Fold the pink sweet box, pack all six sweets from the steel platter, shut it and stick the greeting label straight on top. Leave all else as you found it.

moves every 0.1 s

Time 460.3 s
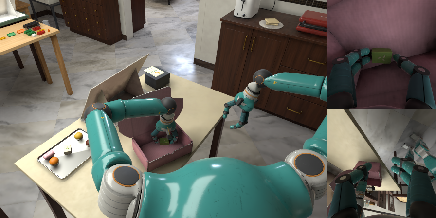C540 R575681451462593498547517414044t500469645i512530647m488530647e647611401 L501715454494599510401496485053t500535645i512466646m488466647e444638409

L501498500
L502479498i500496501
L502458496i500501500
L497449493i500504500
L491454489e486471493
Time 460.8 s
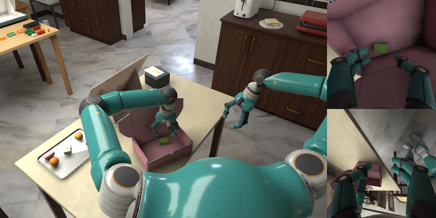C540 R575681451462593498547518414044t500469645i512530647m488530647e647611401 L501700452494599511401496485054t500536645i512462647m488466647e441630408

L477468482499499500500i500503500
L465483475498498499500i500501500m500499500
L459493472498498499500
L458498470498498499500
L458500470498498500500
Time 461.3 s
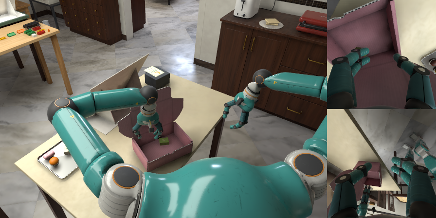C540 R575681451462593498547518414044t500469645i512530647m488530647e648612401 L480691437495600508402497482053t500536645i512465647m488465647e422623396

L458500470498498500500
L458500470498498499500
L457500471e470490457
L455499476499498499500e474488455
L454499482498498499500e479490457
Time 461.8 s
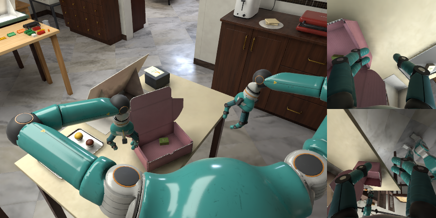C540 R575680451462593498547518414044t500469645i512530647m488530647e648612401 L456690422497600506402498479053t500536645i512465647m488465647e404618373

L452500495498498500500
L450501507498498500500
L450501515498498499500
L451500517
L451500516499498500500
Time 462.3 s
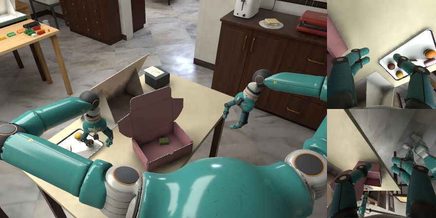C540 R575681451462593498547517414044t500469645i512530647m488530647e647611401 L429691427498600503403499476053t500536645i512465647m488465647e399617360

L450500516499498500500
L450500516499498500500
L451500516499498500500
L451501516499498500500
L451503516e504506512
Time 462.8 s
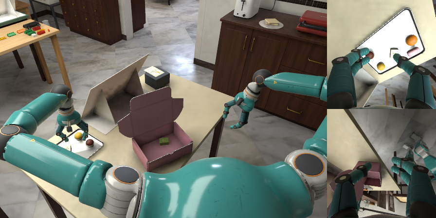C540 R575681451462593498547517414044t500469645i512530647m488530647e647611401 L402691436499600500404500472053t500536645i512465647m488465647e399619362

L456514515499499500500e505509517
L462523512e506512518
L478517507500499500500e504509511
L493505502e501502503
Le500500501
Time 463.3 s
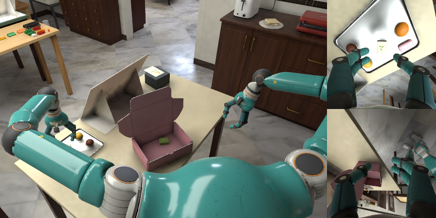C540 R575681451462593498547517414044t500469645i512530647m488530647e647611401 L389698440500600499404500471053t500536645i512465647m488465647e401623369

hold
hold
L499522500
L499540501
L499541501
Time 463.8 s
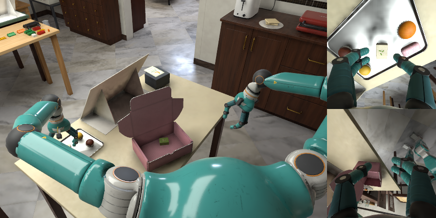C540 R575681451462593498547517414044t500469645i512530647m488530647e647611401 L389709440500600499404500471053t500536645i512465647m488465647e402627370

L499530501501500501500
L500517500
hold
hold
Lt500496500i500504500m500504500
Lt500488500i500512500m500512500
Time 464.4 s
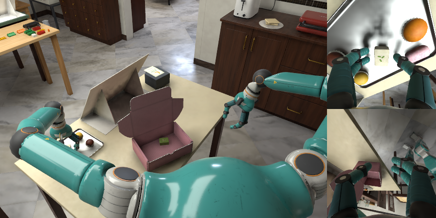C540 R575681451462593498547517414044t500469645i512530647m488530647e647611401 L388715440499600500404499471052t500535645i512465647m488466647e402631372

Lt500488500i500512500m500512500
Lt500488500i500512500m500512500
Lt500492500i500508500m500508500
Lt500497499i500502499m500502499
Lt500494497i500504498m500504498
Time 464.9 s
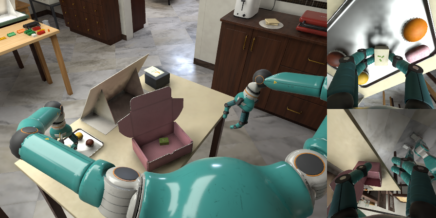C540 R575681451462593498547517414044t500469645i512530647m488530647e647611401 L388715441499600500404499471029t500523646i512477647m488477647e402631372

Lt500492497i500506498m500505498
hold
Lt500492497i500507498m500507498
hold
hold
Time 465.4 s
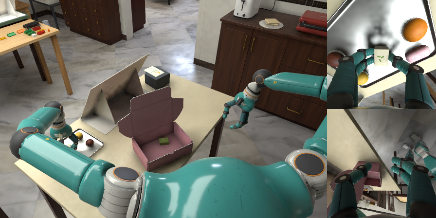C540 R575681451462593498547517414044t500469645i512530647m488530647e647611401 L388715440499600500404499471028t500522645i512477646m488478646e402631372

L500478500t500492498
L501456500
L506448498
L515455495
L529469491499501500500
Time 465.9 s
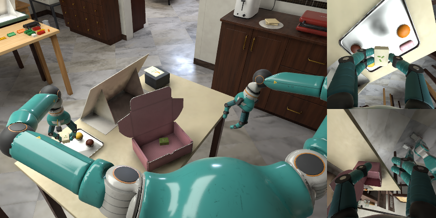C540 R575681451462593498547517414044t500469645i512530647m488530647e647611401 L393693439499600501404499471028t500522645i512477646m488478646e401622366

L541484487
L547493485500502499500
L549498484500502499500
L549500484
L549500485500502499500
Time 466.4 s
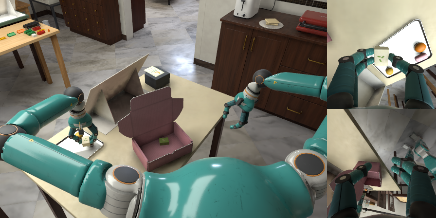C540 R575681451462593498547517414044t500469645i512530647m488530647e647611401 L419691430499600501403499474028t500522645i512477646m488478646e399618360

L549500485500502499500
L549500484499502500500
L549501484499502500500e504498509
L549501485500502499500e506499514
L550500488e508501519
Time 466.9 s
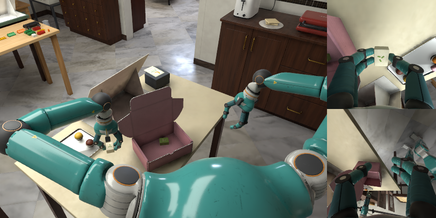C540 R575681451462593498547517414044t500469645i512530647m488530647e647611401 L446691422499600501403499477028t500522645i512477646m488478646e401617364

L550499493499502499500
L549500503
L549501512500502500500
L548501517500502500500
L548500519500502499500e530505540
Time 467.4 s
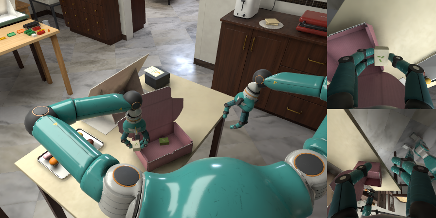C540 R575681451462593498547517414044t500469645i512530647m488530647e647611401 L474691427499600500402499481028t500522645i512477646m488478646e411621384

L548500519e535503539
L548500518500501500500
L548500518500502500500
L547502518
L543511517501502499500
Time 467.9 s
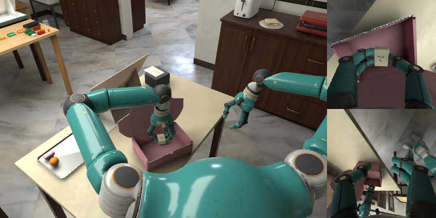C540 R575681451462593498547517414044t500469645i512530647m488530647e647611401 L500692437499600500401499484028t500522645i512477646m488478646e432624403

L536523514
L522537508
L510545504
L502543501
L500535500e504516501
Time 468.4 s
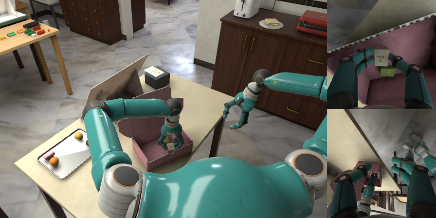C540 R575681451462593498547517414044t500469645i512530647m488530647e647611401 L508713440500600500401500485028t500522645i512477646m488478646e443636409

L500520500
Lt500494498i500505499m500505499
Lt500498500i500501500m500501500
Lt500501500i500499500m500499500
Lt500502500i500498500m500498500
Lt500503500i500496500m500496500
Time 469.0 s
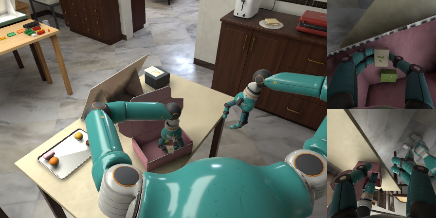C540 R575681451462593498547517414044t500469645i512530647m488530647e647611401 L508716440500600500401500485031t500524645i512476646m488476646e444638409

Lt500504500i500496500m500496500
Lt500504500
Lm500498500
Lt500502500i500499500
Lm500499500
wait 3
L500477500
